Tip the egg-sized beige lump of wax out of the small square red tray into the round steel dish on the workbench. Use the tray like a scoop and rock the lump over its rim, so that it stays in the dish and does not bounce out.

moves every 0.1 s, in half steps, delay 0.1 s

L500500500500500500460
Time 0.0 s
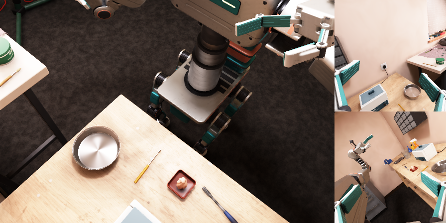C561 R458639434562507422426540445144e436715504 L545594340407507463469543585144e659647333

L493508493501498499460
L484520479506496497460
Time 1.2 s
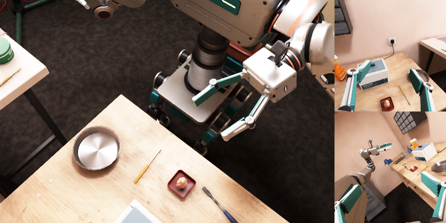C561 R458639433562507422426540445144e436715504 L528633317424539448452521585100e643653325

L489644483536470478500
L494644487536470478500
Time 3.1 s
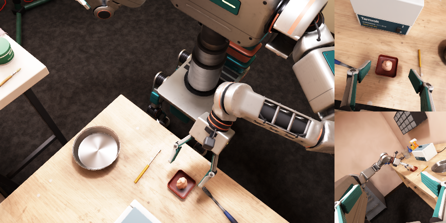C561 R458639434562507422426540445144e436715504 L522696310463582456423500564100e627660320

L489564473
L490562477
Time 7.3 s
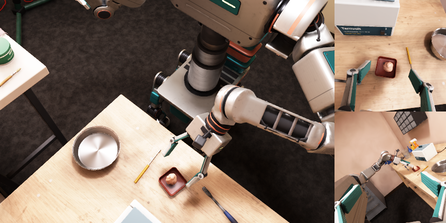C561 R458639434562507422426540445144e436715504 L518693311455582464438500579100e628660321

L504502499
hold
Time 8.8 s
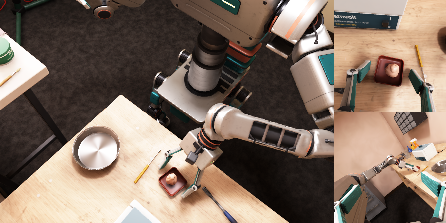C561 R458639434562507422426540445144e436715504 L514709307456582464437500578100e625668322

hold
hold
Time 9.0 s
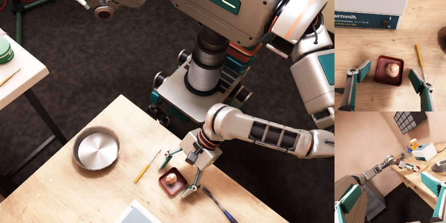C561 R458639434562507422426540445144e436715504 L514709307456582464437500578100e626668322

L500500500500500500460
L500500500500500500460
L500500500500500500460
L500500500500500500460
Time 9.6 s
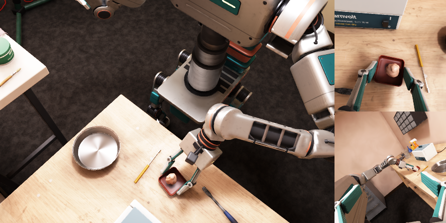C561 R458639434562507422426540445144e436715504 L514709307456582464437500578069e626668322

L500492500500500500490
L500476500500500500490
L496452501500506500500
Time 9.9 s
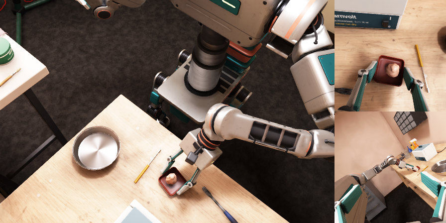C561 R458639433562507422426540445144e436715504 L514709307456582464437500578069e625668322

L489426502499514499500
L470414508499526496500
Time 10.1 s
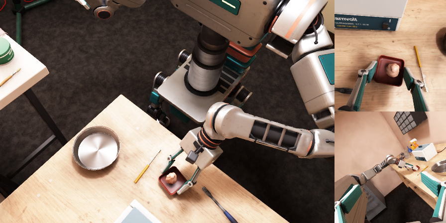C561 R458639434562507422426540445144e436715504 L513705307455582465439500579069e625665321

L441412518499536496500
L414426527499544496500
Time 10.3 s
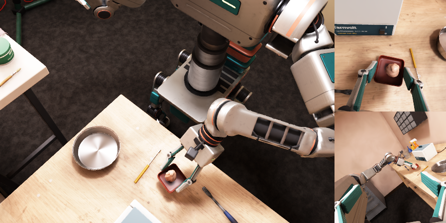C561 R458639434562507422426540445144e436715504 L511697307454582468444501583069e622662320

L395448533496548496500
L386466536496548496500
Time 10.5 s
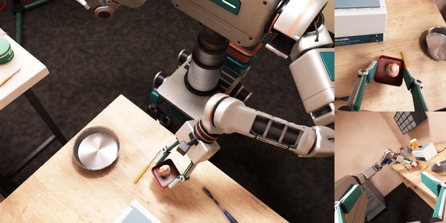C561 R458639434562507422426540445144e436715504 L504692309451583473455502589069e614659319

L382480537494548497500
L381488538496550498500
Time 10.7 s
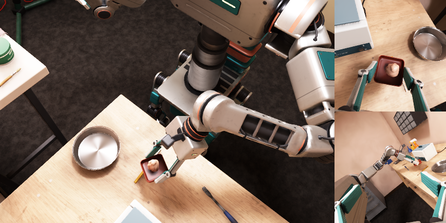C561 R458639433562507422426540445144e436715504 L494689312449584479468504595069e606658318

L381496538496550498500
L379502537497548497500
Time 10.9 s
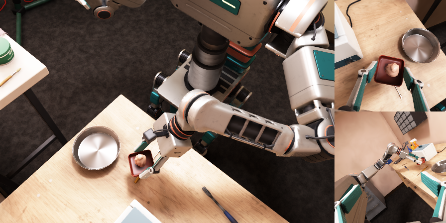C561 R458639433562507422426540445144e436715504 L485688315448584486482505598069e597657319

L378506538496548496500
L384510536496542498500
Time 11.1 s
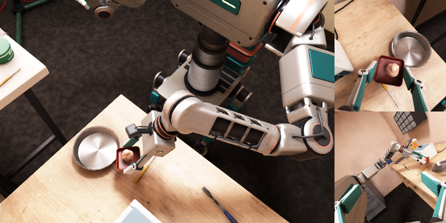C561 R458639433562507422426540445144e436715504 L475688318447585492495506600069e588656320

L396512535496536498500
L417514527497528500500
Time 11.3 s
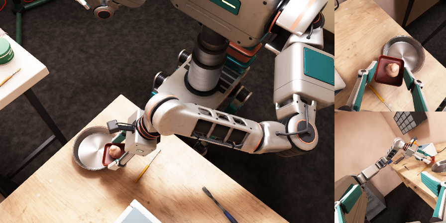C561 R458639434562507422426540445144e436715504 L466689321448585498508507599069e579655323

L438514518497520500500
L460514512
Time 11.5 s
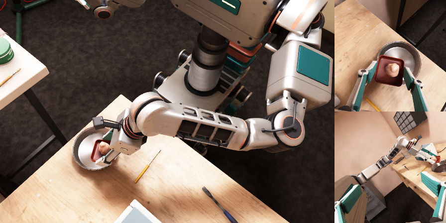C561 R458639433562507422426540445144e436715504 L459690323448586502516507599069e573655325

L478508506499506501500
hold
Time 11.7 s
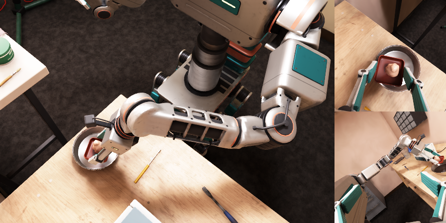C561 R458639434562507422426540445144e436715504 L456691324449586503518508598069e572655326

hold
hold
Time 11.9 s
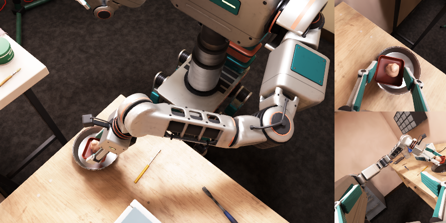C561 R458639434562507422426540445144e436715504 L455692324448585503519508598069e571655326

hold
L501506501496500496500
L501512501490502492500
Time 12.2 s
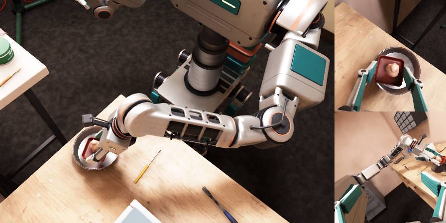C561 R458639434562507422426540445144e436715504 L455692325448585503519508598069e571655326

L501520504481504488500
L503526503474506486500
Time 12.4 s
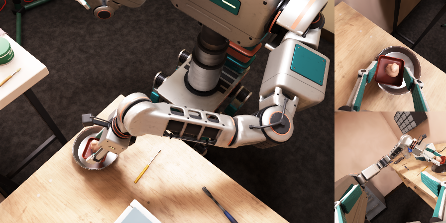C561 R458639433562507422426540445144e436715504 L455693325450587501520511597069e570654327

L503526503468508483500
L501524501466508480500
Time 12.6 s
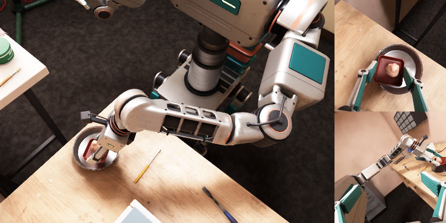C561 R458639433562507422426540445144e436715504 L455695325454588495522517596069e568652327

L500518500464508478500
L500512497463508477500
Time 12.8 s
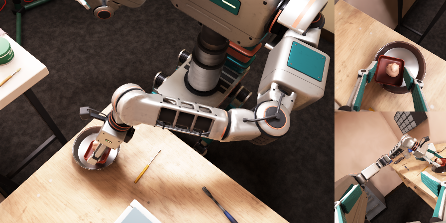C561 R458639433562507422426540445144e436715504 L455697325458590488526525593069e565649329

L499504496464510478500
L499498496464510478500
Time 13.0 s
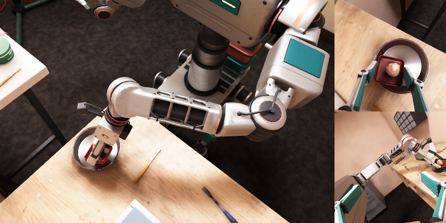C561 R458639433562507422426540445144e436715504 L455698325463591479530532590069e562646330

L497494497464508478500
L497492500463508477500
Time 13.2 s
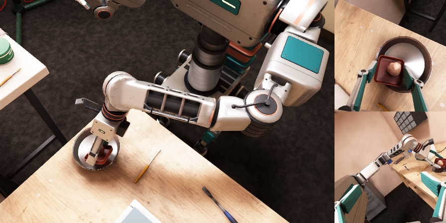C561 R458639433562507422426540445144e436715504 L455698325468590472535539585069e558642333

L497492500463508480500e457466533
L496490501463508480500
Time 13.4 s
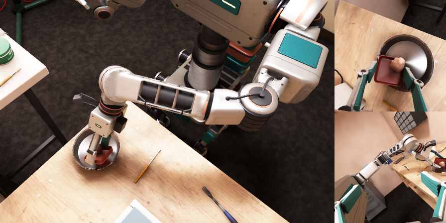C561 R458639434562507422426540445144e436715504 L455697325473589463539545580069e555639335

L497494506467508481500e459464538
L494494508470508482500
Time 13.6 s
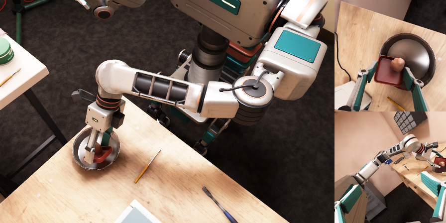C561 R458639433562507422426540445144e436715504 L454697325477586455544551574069e551637338

L494496511471508483500e460460542
L494496511472506485500e460470542
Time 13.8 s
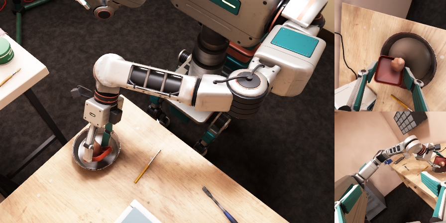C561 R458639434562507422426540445144e436715504 L454696325480583448548555569069e548634342

L495498510474506486500e466482537
L497498508475506485500e469492534
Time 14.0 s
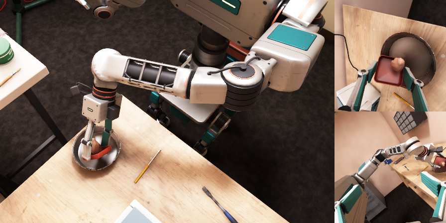C561 R458639433562507422426540445144e436715504 L454696326482580442552558563069e545632345

L498498507475506485500
L497500506475506485500
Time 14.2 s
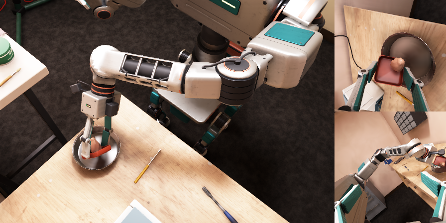C561 R458639434562507422426540445144e436715504 L453696327485576437555560558069e543631347

L497500503474506486500
L497500503474506486500
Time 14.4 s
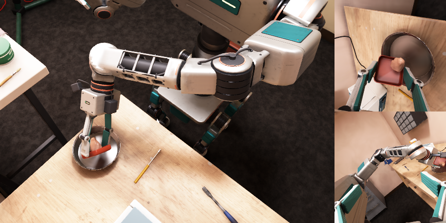C561 R458639433562507422426540445144e436715504 L453696327487572432559561553069e540631350

L499500501475506488500
L500500503478504488500
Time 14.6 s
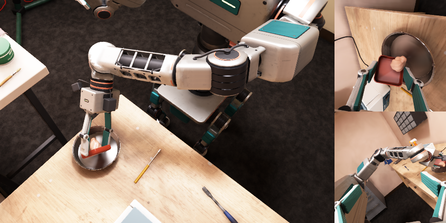C561 R458639434562507422426540445144e436715504 L453696327488567427562562548069e538630353

L500502503482504489500
L500502503486504491500e485508516
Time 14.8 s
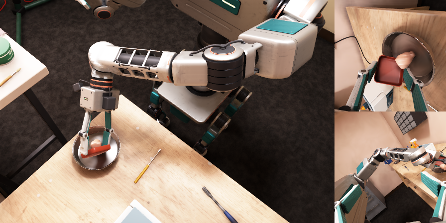C561 R458639434562507422426540445144e436715504 L453696328489563423565563543069e537630355

hold
hold
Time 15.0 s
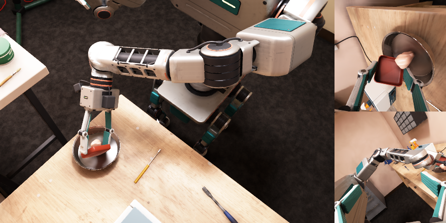C561 R458639434562507422426540445144e436715504 L453696328490561421567563540069e536630356

hold
hold
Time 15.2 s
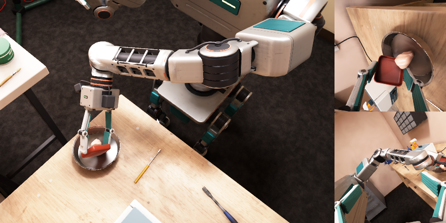C561 R458639433562507422426540445144e436715504 L453696328490560421567563539069e536631356

L502498493
L505498485e504490496
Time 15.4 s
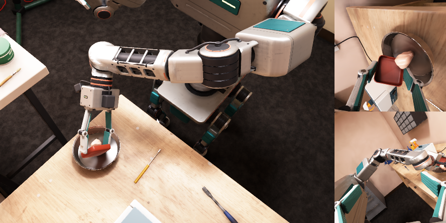C561 R458639434562507422426540445144e436715504 L453696328490560421567563539069e536631356

L508494476e506484495
L511488476e510476493
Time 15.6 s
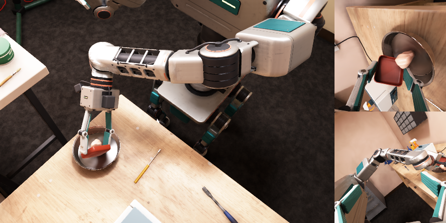C561 R458639433562507422426540445144e436715504 L453696327490560421567563539069e536630356

L514474479501496504500e515468492
L519460483504492507500e520454492
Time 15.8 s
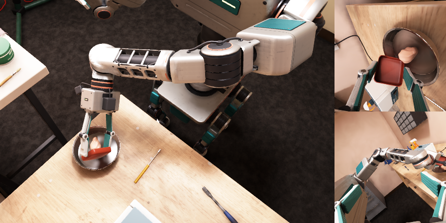C561 R458639434562507422426540445144e436715504 L454695325490560421567563539069e537627355

L531452483509484516500e533450480
L542452484513478523500
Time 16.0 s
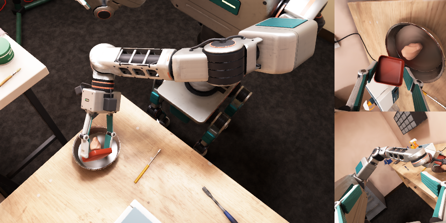C561 R458639433562507422426540445144e436715504 L456692323491560421565564541069e539623354

L553462481518472529500
L559472482520470531500
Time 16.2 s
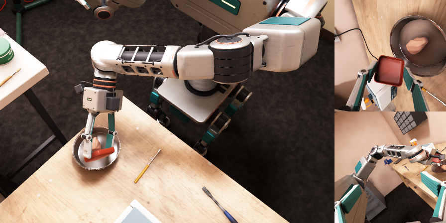C561 R458639434562507422426540445144e436715504 L459688322491563423557567547069e543620351

L562480482520468533500
L563484480520468533500e566474451
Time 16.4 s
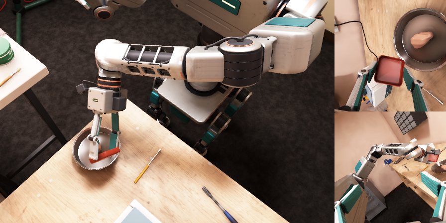C561 R458639434562507422426540445144e436715504 L464686320491566426547569556069e549618346

L563490480520468533500e567480452
L562492482520468533500e569484454
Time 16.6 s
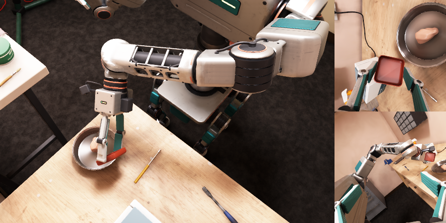C561 R458639434562507422426540445144e436715504 L469685319491569428535569563069e554617342

L562496482520468533500e570500450
L562498482520468533500
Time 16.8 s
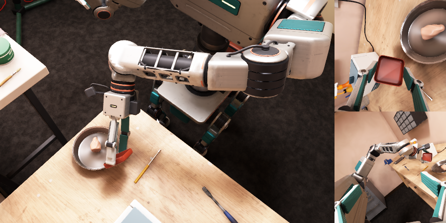C561 R458639434562507422426540445144e436715504 L474684317491572432522569569069e560616338

L562502482520468533500
L560502483520468533500
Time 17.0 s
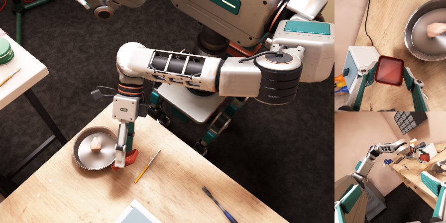C561 R458639434562507422426540445144e436715504 L479684316489575435510566574069e566617334

L560504483520468533500
L562506482520468533500
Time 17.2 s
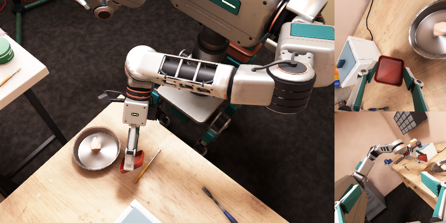C561 R458639434562507422426540445144e436715504 L484684315488577438496562578069e573619330

L562508482520468533500
L562508482520468533500
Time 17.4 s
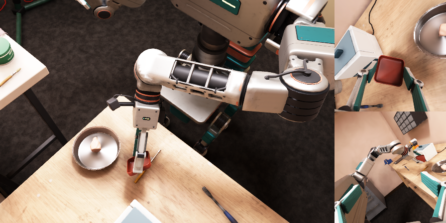C561 R458639434562507422426540445144e436715504 L489685313486579441484557581069e580621326

L562510482520468533500
L562512482520468533500
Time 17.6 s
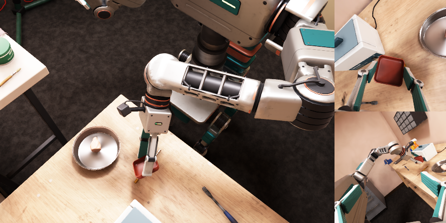C561 R458639434562507422426540445144e436715504 L494685312483581444471550581069e587624323

L562516482521468535500
L563520483521468535500
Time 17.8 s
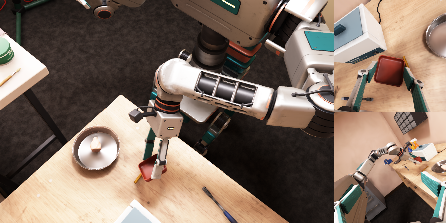C561 R458639434562507422426540445144e436715504 L499686310480582447459543581069e594628321

L565522482520468533500
L565526482520468533500
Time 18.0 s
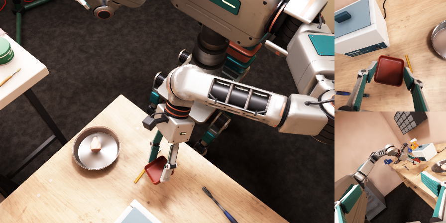C561 R458639434562507422426540445144e436715504 L504688309476583450448533579069e603632319

L563532483520468533500
L560538483520470533500
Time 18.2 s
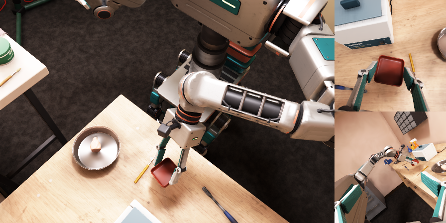C561 R458639434562507422426540445144e436715504 L509690308473583452439524575069e611636318

L556546484518470532500
L549552488517472531500
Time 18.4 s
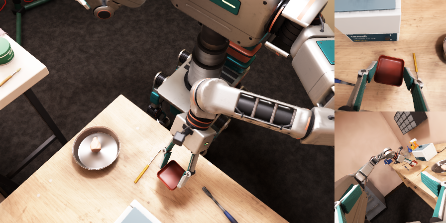C561 R458639434562507422426540445144e436715504 L514693306469583454431513571069e618641318

L536560492512480522500
L524562494
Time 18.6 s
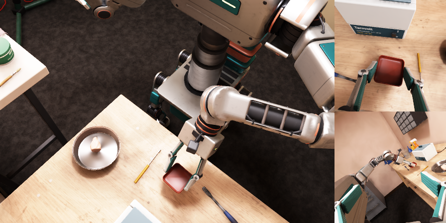C561 R458639434562507422426540445144e436715504 L518698305466583455425504566069e624646319

L513556496
L507546499
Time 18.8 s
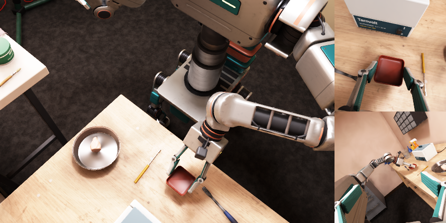C561 R458639434562507422426540445144e436715504 L520703305464582456423501564069e626649319

L503536500
L501526501
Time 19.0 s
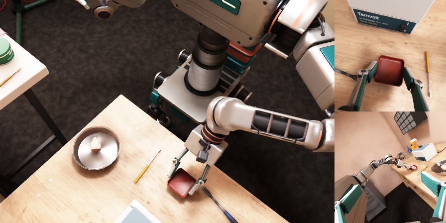C561 R458639433562507422426540445144e436715504 L520706305464582456423500563069e627651320

L500518500
L500508500
